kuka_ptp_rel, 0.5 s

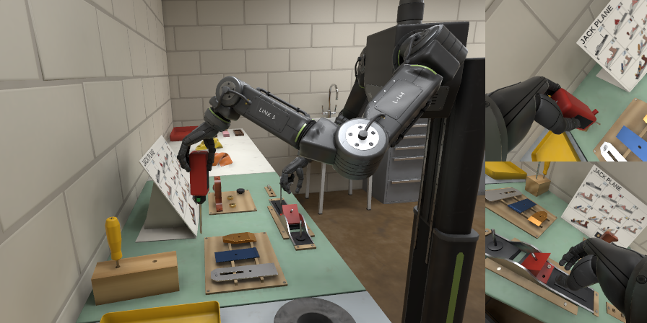R joints 7 39 -54 124 2 -64 60, 362 -73 954, -3 18 -98, 99 17 0, 16, tips 13 25 104, 20 54 106, 5 54 105, -8 34 55, -18 33 50. L joints 43 36 -31 95 34 -81 26, 613 244 1136, 2 1 -100, -100 3 -2, 36, tips 14 -15 104, 18 -63 105, 3 -63 105, -10 -59 102, -24 -58 92. Torso joints 922. Base. Camera 427 993 1357, 10 -96 -27, -100 -9 -3

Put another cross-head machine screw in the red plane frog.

R: PTP_REL {A1 -3.13, A2 19.81, A3 5.44, A4 -1.59, A5 11.35, A6 19.27, A7 -0.39}
R: GRIP(18.9)
R: SET_thumb({thumb_x -0.1, thumb_y -2.2, thumb_z 0.0})
R: SET_index({index_x 0.0, index_y 0.3, index_z -1.0})
R: SET_middle({middle_x 0.0, middle_y 1.0, middle_z 0.0})
L: PTP_REL {A1 6.42, A2 13.12, A3 -20.07, A4 20.11, A5 11.10, A6 7.56, A7 9.04}
L: GRIP(21.1)
SET_torso({t1 -0.9})
